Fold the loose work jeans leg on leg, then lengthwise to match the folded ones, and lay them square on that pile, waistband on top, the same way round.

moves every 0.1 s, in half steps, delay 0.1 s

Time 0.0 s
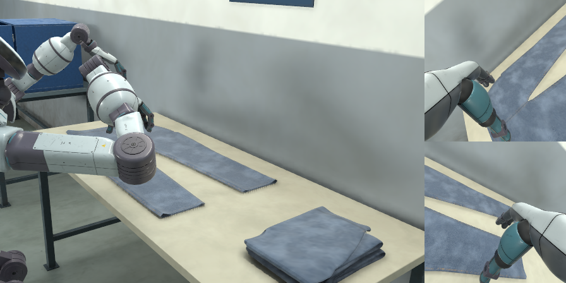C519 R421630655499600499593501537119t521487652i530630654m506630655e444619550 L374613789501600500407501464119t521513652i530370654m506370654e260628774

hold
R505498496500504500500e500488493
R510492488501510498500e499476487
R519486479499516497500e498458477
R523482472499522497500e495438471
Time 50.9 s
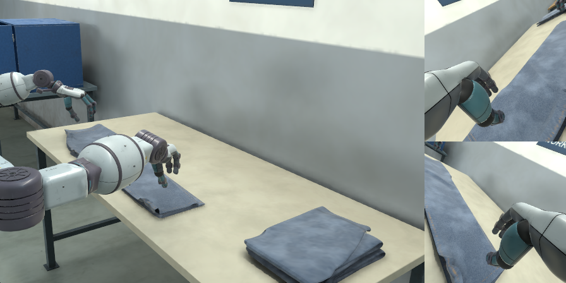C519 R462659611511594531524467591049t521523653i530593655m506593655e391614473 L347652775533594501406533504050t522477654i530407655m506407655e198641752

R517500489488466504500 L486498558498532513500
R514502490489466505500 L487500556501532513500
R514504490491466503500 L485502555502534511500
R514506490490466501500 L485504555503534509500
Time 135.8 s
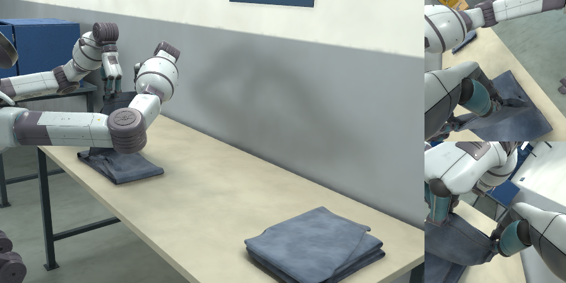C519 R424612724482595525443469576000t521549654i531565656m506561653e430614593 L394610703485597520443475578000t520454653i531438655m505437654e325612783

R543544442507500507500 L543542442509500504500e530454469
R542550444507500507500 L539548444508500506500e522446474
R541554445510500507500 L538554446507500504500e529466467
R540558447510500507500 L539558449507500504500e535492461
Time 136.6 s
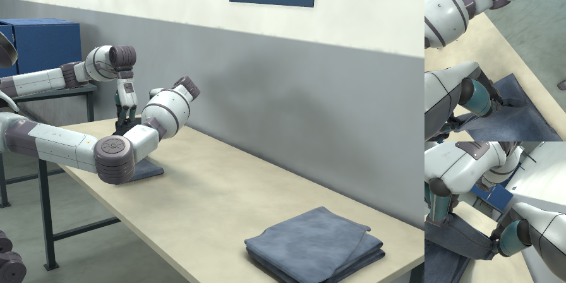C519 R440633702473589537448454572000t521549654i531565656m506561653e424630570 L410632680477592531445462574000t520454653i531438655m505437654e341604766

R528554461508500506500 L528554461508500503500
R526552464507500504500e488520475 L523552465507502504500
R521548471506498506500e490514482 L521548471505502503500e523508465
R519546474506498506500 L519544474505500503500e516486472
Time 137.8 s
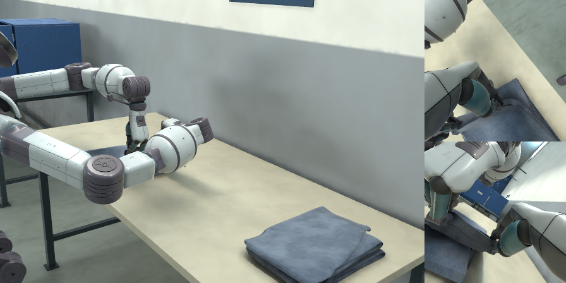C519 R451657688465581547452441565000t521549654i531565656m506561653e419640560 L421655666470587540449450570000t520454653i531439655m505437653e352601749

hold
hold
hold
R498498499
hold
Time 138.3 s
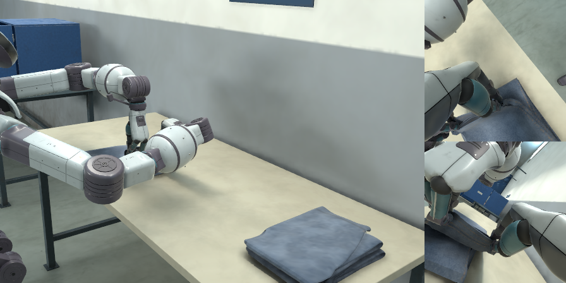C519 R451657688465581547452441565000t521549654i531565656m506561653e418640560 L421655666471587540449450570000t520454653i531439655m505437653e352601749

hold
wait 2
R502506497 L502508497502500501500
R504514493502500501500 L503516495503500502500
R507524490503500502500 L506522492503500502500
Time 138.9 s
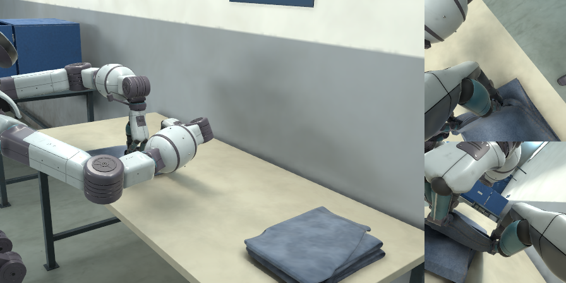C519 R450657688465581547452441565000t521549654i531565656m506561653e418640560 L421655666470587540449450570000t520454653i531439655m505437653e352601748

R508528491503500502500 L507524493503500502500
R507528493503500502500 L507528490503500502500
R506526492503500502500 L507528490504500501500
R507528490502500504500 L507526490504500501500
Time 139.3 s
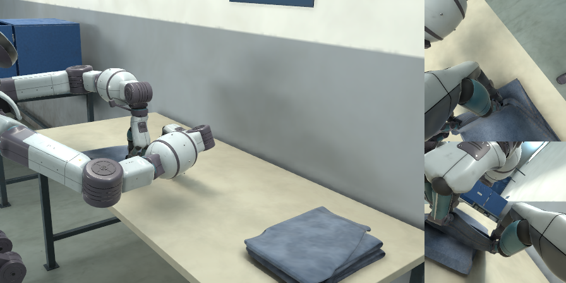C519 R452662686464579549453439564000t521549654i531565656m506561653e417643560 L422660664469585542450448569000t520454653i531439655m505437653e354604745

R507528490503500502500 L506526492505500503500
R506526492503500502500 L506524492
R504522493503500502500 L504520493
L502510497502500501500
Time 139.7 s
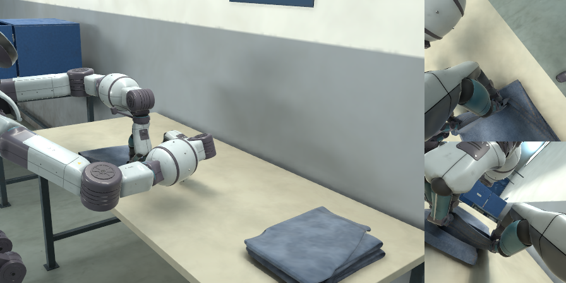C519 R453668684462577551454437562000t521549654i531565656m506561653e416646559 L423666662467583545451445567000t520454653i531439655m505437653e356606742

R501504498
R500500500
hold
hold
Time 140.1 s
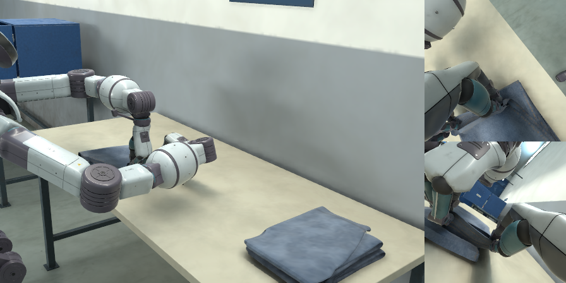C519 R453669684462577552454436562000t521549654i531565656m506561653e416647559 L424667662467583545451444567000t520454653i531439655m505437653e356607741

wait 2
R501500498t504530487i498479491m500494497 L501500498t505470488i498518492m501506497
R502498497t502510495i499500499m500507500 L504498498t503488495i499498500m501494500e503494495
R503496495t501487499i499515499m500522501e501492496 L506496494t502511500i500482501m500482501e502490494
R504494493t500478500i499522499m500518501e501488496 L504494493t503519500i502478501m500477501
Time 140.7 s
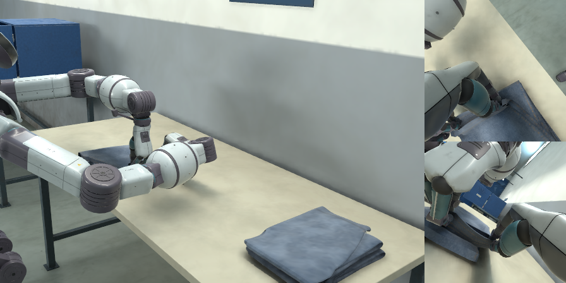C519 R453669683462577552454436562000t521550653i531567656m506566654e416647559 L424667662467583545451444567000t519453653i529434655m506433654e357607740

R506490492t501475501i499522499m500518500 L503492492t502523501i501477499m500480501
R504492493t500487501i500511500m500510500 L503494492t500512500i500488499m500491500
R507490493t500497500m500506500 L507490493498500499500t500503500
R508488491498502499500i500499500 L507488493497500498500t500499500
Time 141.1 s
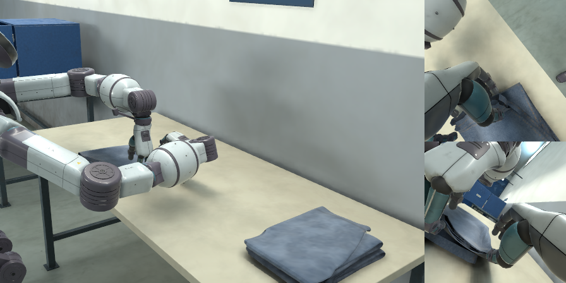C519 R455667682462577552454436562042t522526653i530589655m506588654e416646558 L425665660467583545451444567042t522474653i530411655m506411655e357605738

R508486488497504498500 L507486493495500497500
R509482487495504497500 L506482492494500494500
R510478485493504496500 L507478490494500494500i500501500
R513474484493504496500 L507474490493500496500
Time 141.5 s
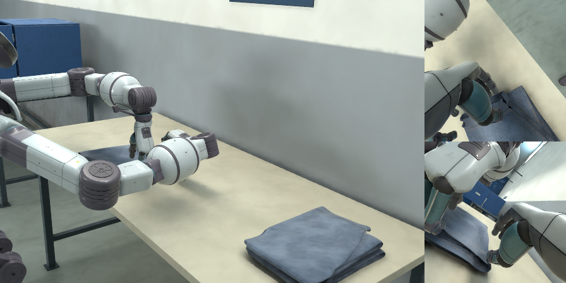C519 R457664679465579550455438564040t521527653i530588655m506588654e416644557 L426662658469585542449448569041t522473653i530411655m506411654e357605738

R515470484495504497500 L508472488492500494500
R517470482495504497500 L508468488492500494500
R518468480495504497500 L506466487493500496500e496480502
R518466480495504497500 L506468487493500496500e498470499
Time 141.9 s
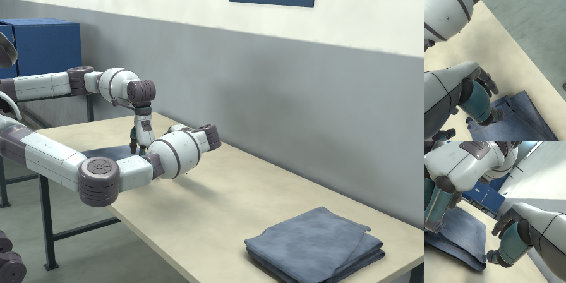C519 R460658676468582548455442568040t521528653i530588655m506588654e416640555 L428656656472589537448454572040t522472653i530412655m506411654e357604739

R512478486497504498500e501482491 L506478492e497474498
R503494495
hold
L500504500
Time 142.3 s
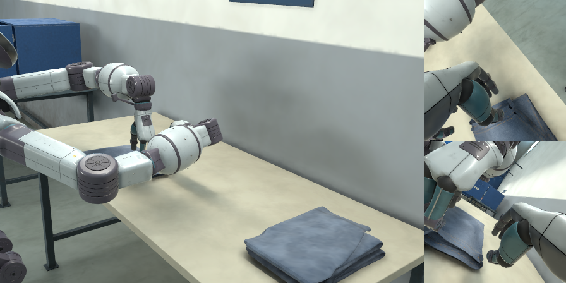C519 R462655673470583547456444570040t521528653i530588655m506588654e416637553 L429652654474590535447456573040t522472653i530412655m506411654e356599739

hold
hold
hold
L501500498
L501500498
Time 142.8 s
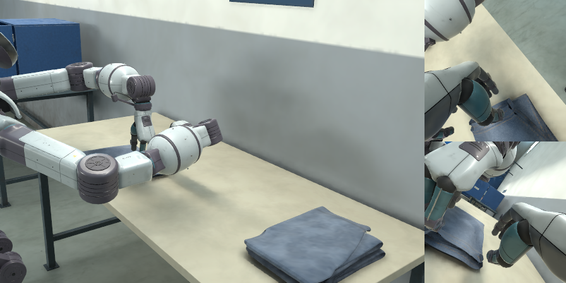C519 R462655673470583547456444570040t521528653i530588655m506588654e416637553 L429653654474590535447456573040t522472653i530412655m506411654e356599739

hold
hold
R502494494496512499500t500496500i500504500m500504500 L497498505498500499500t500504500i500496500m500497500
R503488488494526498500t500493500i500507500m500507500 L495496511497500498500t500507500i500492500m500493500
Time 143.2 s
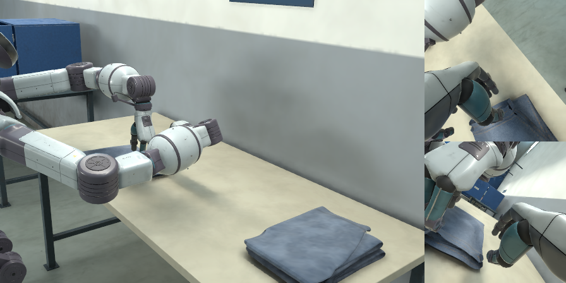C519 R462655673470583547456444571041t521527653i530588655m506588654e416637553 L429653654474590535447456573041t522473653i530412655m506411654e357599739

R502484482492532497500t500490500i500510500m500510500 L491492518496500495500t500510500i500490500m500490500
R500486481491532499500t500489500i500511500m500511500 L488492518496500495500t500511500i500489500m500489500
R501488484491532499500t500491500i500509500m500509500 L486492524493500496500t500509500i500491500m500491500
R501488484491534499500t500494500 L486492529492500494500t500506500e477490542
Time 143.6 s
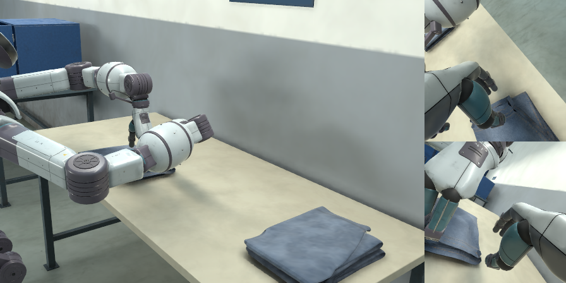C519 R463652670481587547473450582064t521516653i530601655m506601654e411632543 L427651657477592533446460574064t522484653i530400655m506399654e354600744

R500488486494534498500 L485490533492500494500e470486550
R497486486494532498500 L481490536492500494500e470494550
R497490486492532497500 L479492539490500493500e464510558
R499492487491532499500 L479492543488500492500e459512562
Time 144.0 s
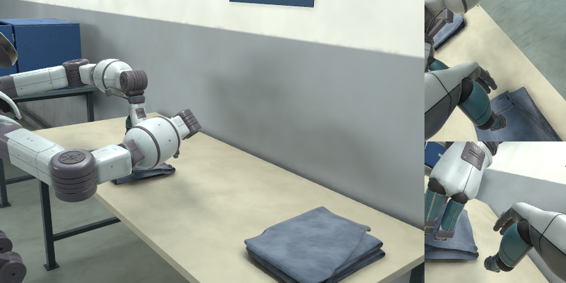C519 R463650667493589544493455589072t521512653i530604655m506604654e405626533 L424650664481594527444467576072t521488653i530396655m505396654e349598754

R498492489491532499500 L476492547489500495500
R494492491491532499500 L475494546489500495500
R493492493492532497500 L475496546490500493500
R493492493492532497500 L476496547490500493500
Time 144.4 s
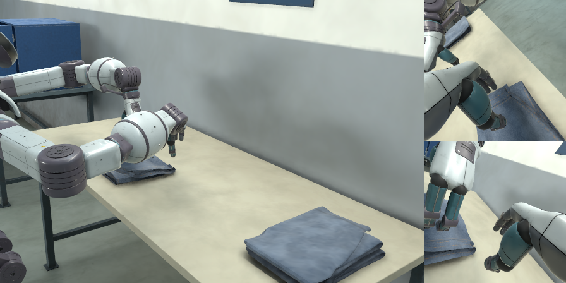C519 R463649664503592538514462591072t521512653i530604655m506604654e400620526 L419648673486597519443476578072t521488653i530396655m506396654e340602766

R492492494491532499500 L475496548490500493500
R492494494492532502500 L473498549488500492500e446520556
R491494496492532504500 L471498551488500492500
R491494496492532504500 L470500552488500492500
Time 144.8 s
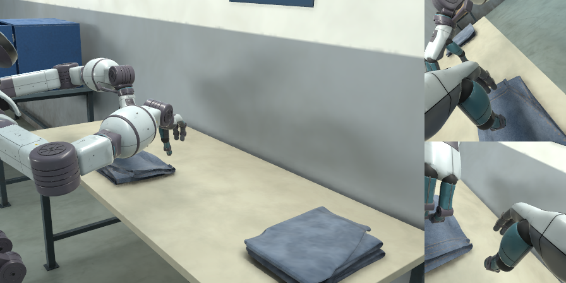C519 R462647663511595531535467588072t521512653i530604655m506604654e397617523 L414648683492599512442486580072t521488653i530396655m506396654e330606778

R491494496492532504500 L470502557487500491500
R489496495493532507500 L466504562487500491500
R489496495493532507500 L464504565487500491500e422534554
R489494495491532506500 L463506564487500491500e419532550
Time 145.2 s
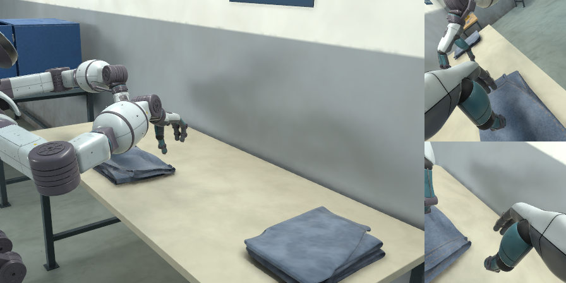C519 R460646661512596523556474579072t521512653i530604655m506604654e396617522 L408648694499600503441497581072t521488653i530396655m506396654e316614790

R487494494492532504500 L463506564487500491500e417536546
R487496494494532506500 L463508564486500493500e416540540
R487498494493532507500 L465508561486500493500e416538536
R489496495491532506500 L466508559487500491500
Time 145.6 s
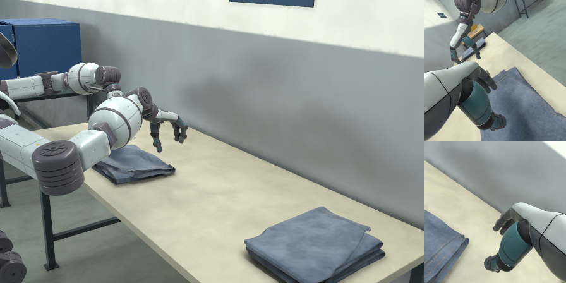C519 R458646660513598516573480565072t521512653i530604655m506604654e398617524 L400649707506600492441510580072t521488653i530396655m506396654e298621800

R490498493491532506500e525502531 L468510556487500491500
R489498495491532506500 L470510550487500491500
R489498495493532507500 L474510543487500491500
R489500495492532509500 L477510538488500492500
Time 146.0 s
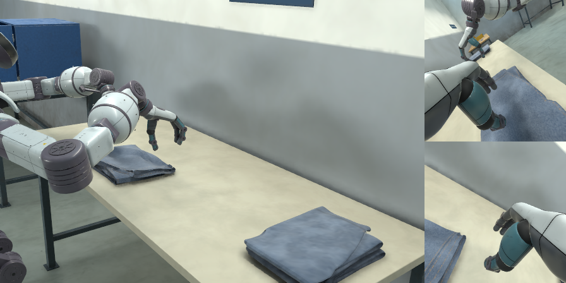C519 R455645658511599508587486547072t521512653i530604655m506604654e402618529 L394651718513598483442522579072t521488653i530396655m506396654e282629805

R491502496493532510500 L481510533488500492500
R491502496496532509500 L481512528490500493500
R488504497498532511500 L482514527492500494500e456518505
R487504498500532512500 L482516524492500494500e456514505
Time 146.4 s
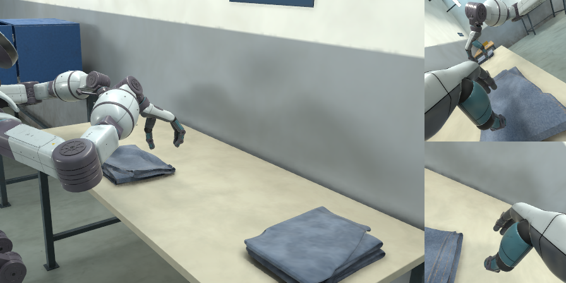C519 R453645657506600504597493525072t521512653i530604655m506604654e407620535 L390653724519595475444531577072t521488653i530396655m506396654e271636807

R487504498498532511500 L485518523490500493500e458522501
R486506503498532511500 L485518523490500493500
R486506503498530511500 L486518522492500494500
R485508505500530512500 L489520517493500496500
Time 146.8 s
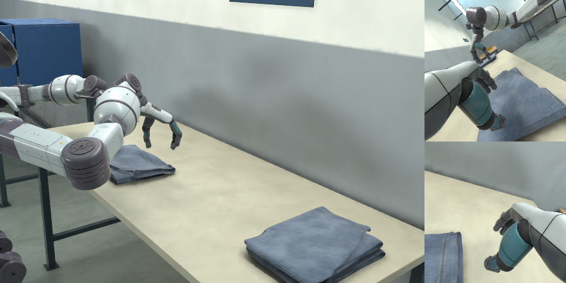C519 R450646657500600504600500502072t521512653i530604655m506604654e412621542 L387656729523592469445538574072t521488653i530396655m506396654e262640807

R483506503500532512500 L492518512493500496500
R483508503498532511500e522504539 L493516510493500496500
R485508505498532511500e520492535 L494514508493500496500
R484508506498532511500e518482531 L497512505495500497500
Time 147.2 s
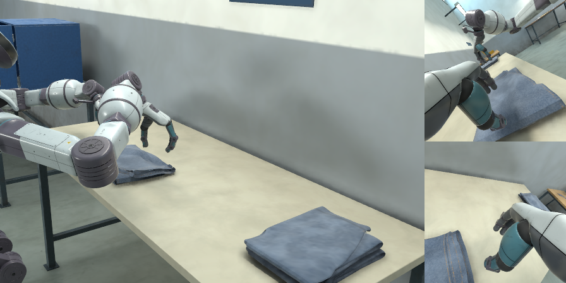C519 R447647657494600505597507479072t521512653i530604655m506604654e416622549 L385659732526590465447544572072t521488653i530396655m506396654e256644807

R484508506500532512500e516476527 L498510503497500498500
R484510506500528512500e512464522 L497508501497500498500
R491506503498518506500e507470512 L497506501
hold
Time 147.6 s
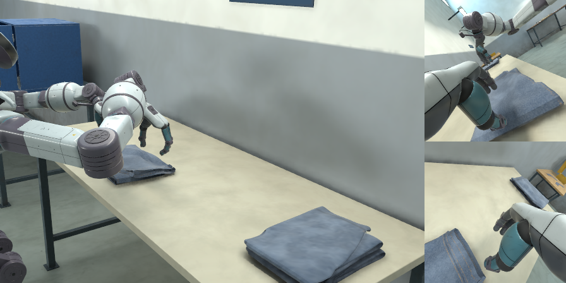C519 R443649659488599507590514458072t521512653i530604655m506604654e419617554 L385661732528588462448547571072t521488653i530396655m506396654e254647806

R498502499499500502500 L500502500
hold
hold
hold
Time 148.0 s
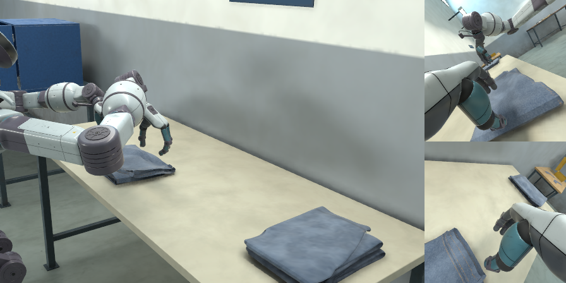C519 R443649658487599506589514457072t521512653i530604655m506604654e419615555 L385662732528588462448547571072t521488653i530396655m506396654e254647806

hold
hold
L499498502
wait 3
R495506504502504501500t500505500i500496500m500497500 L499502502t500495500i500503500m500503500
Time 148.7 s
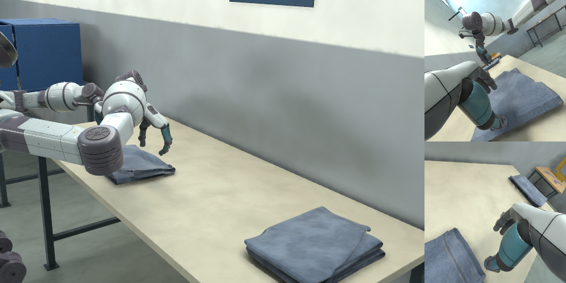C519 R443649658487599506589514457072t521512653i530604655m506604654e419615555 L385661732528588462448547571072t521488653i530396655m506396654e254647806

R492512509502510501500i500495500m500495500e504494508 L498504503t500493500i500507500m500507500
R486520514502514504500t500502500i500499500m500499500e507492514 L497508505502500501500i500505500m500505500
R483524518504518505500t500508500i500496500m500498500e508494517 L494510506t500496500i500505500m500505500
R481530518504522505500t500501500i500499500e509500523 L494510506503500502500t500497500i500505500m500505500
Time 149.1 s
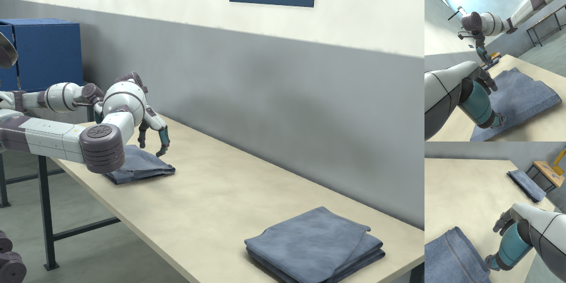C519 R441652661486599509586516451065t521516653i530601655m506601654e420614556 L384662733528589463447546571060t522482653i530402655m506401654e253647806

R481532518504522505500t500504500i500496500m500498500e509498523 L494512506t500497500i500504500
R482534517504522508500t500498500i500501500e508496517 L494514506503500502500t500497500m500501500
R483534515504522508500t500498500i500501500e506488516 L494516506t500488499i500508499m500503499
R487532513504524505500i500501500e505484511 L498514503502500501500t500499500i500501500m501500500
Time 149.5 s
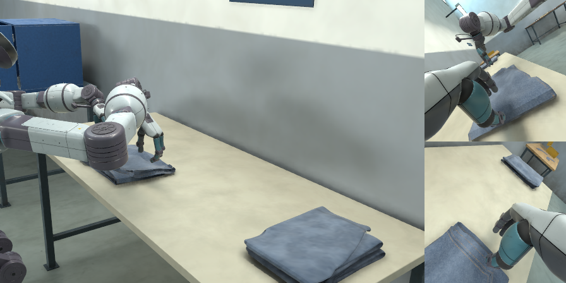C519 R437659665484598514576522438060t521519653i530598655m506599654e422614560 L383665734526590465447544572052t522478653i530406655m506406654e252647806

R489530509504524505500e504484512 L497514501502500501500i500498500m500500501
R493532507506524506500e502488504 L497516501503500502500m500499500
R495532504506522506500e500486500 L499516502
R497534501504514505500e499494502 L500518500
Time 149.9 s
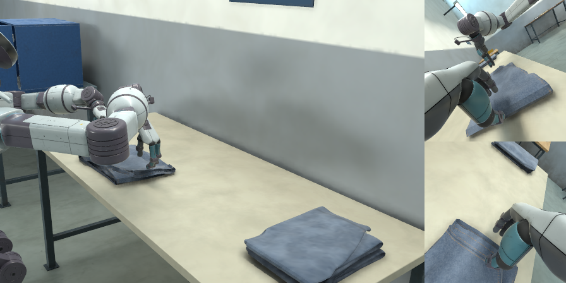C519 R435665667483596520563526427062t521517653i530599655m506599654e423611562 L382668735525591466446542573051t522477653i530406655m506406654e251648806

R500532500502506504500 L501518498502500501500
R500534500502504504500 L500522500
R501532498 L500522500
R501530498502502501500 L500522500
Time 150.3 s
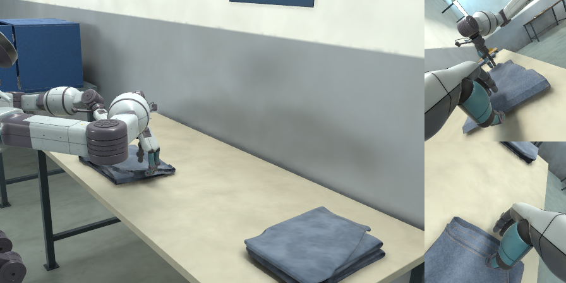C519 R434672667482596523558529424062t521517653i530599655m506599654e422611562 L382672735525591467446541573052t522478653i530406655m506406654e251649806

R500528500503502499500 L500520500
R500522500503502499500 L500516500502500501500
R500518500502502501500 L500512500
L500508500
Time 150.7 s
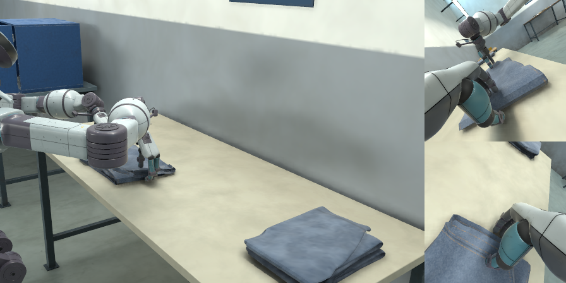C519 R434678667482595525557530424062t521517653i530599655m506599654e422614561 L383676735524591467446541574051t522478653i530406655m506406654e251650805

hold
R500500500
hold
Rt500502500i500498500m500499500 L501504498498500499500t500499500i500502500m500501500
R498504503507500504500t500505500i500495500m500495500 L503506495492500494500t500495500i500505500m500504500
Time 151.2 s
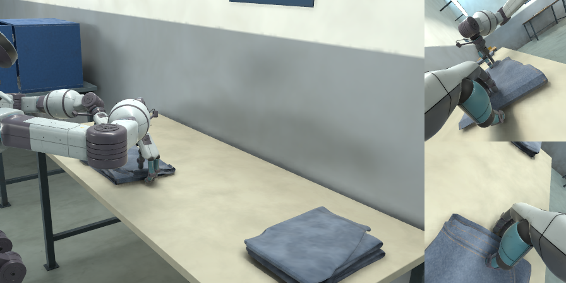C519 R434678667482595525556531423062t521517653i530599655m506599654e422615561 L382676735524592468446540574050t522477653i530406655m506406654e251650805

R494506508512500508500i500495500 L506508492487500491500
R494504508512500510500t500504500i500495500m500495500 L507508490485500490500i500505500m500504500e491528492
R494502508511500509500t500504500i500495500m500495500e494498487 L508508491486500488500t500498501i500505500m500504501e491528492
R494504508512500508500i500495500m500495500 L507510493488500490500i500505500m500504501
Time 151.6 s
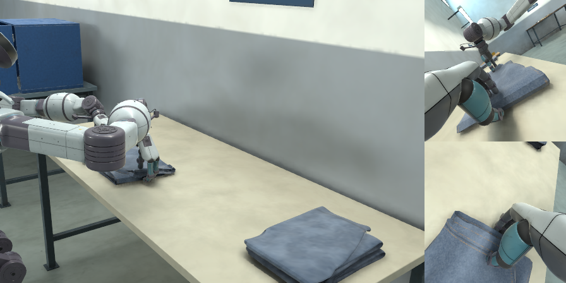C519 R433679668477592531554539426050t521522653i530592655m506594654e421615559 L384677733529587460448549570038t522470653i530412655m506411654e250654804

R493506510512500508500t500504500i500495500m500495500 L506512492487500491500t499499501i500505500m500505500
R494506508511500509500t500504500i500495500m500495500 L507514490487500491500t499498501i500505500m500506500
R497508508511500509500t500504500i500496500m500495500 L507516490487500491500t499498501i500505500m500505500
R497508508512500508500t500504500i500496500m500495500 L506514494490500493500t500499501i500505500m500505500
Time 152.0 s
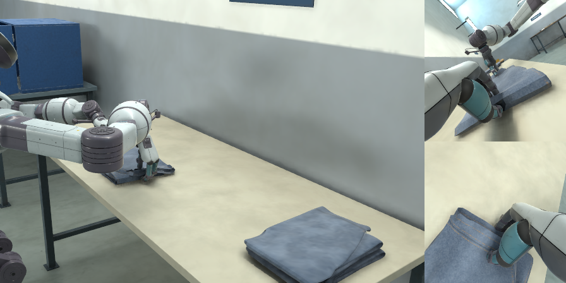C519 R432679671472588538552548429039t522527653i530586654m506587654e420616556 L385677732534582453452558566024t522462653i530418655m506417655e248660802

R496510507510500507500t500505500i500496500m500496500 L505512496493500496500t500499501i500505500m500506500
R496510507507500507500t500505500i500496500m500496500 Lt500499501i500506500m500506500
Rt500505500i500496501m500496501 Lt499503501i500507500m500506500
Rt500506500i500496500m500497501 Li500508499m500507499
